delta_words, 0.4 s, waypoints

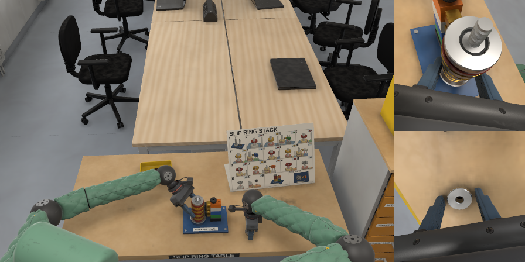R 190 1474 1042, 0 100 0, 2 0 100, 53. L -43 1415 1118, 61 72 -34, -48 -1 -88, 56. Base. Camera 1490, -2 65 76, 100 3 0

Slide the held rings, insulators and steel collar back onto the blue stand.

R right 0 tipaway 0 close 40 L down 1 near 1 open 24
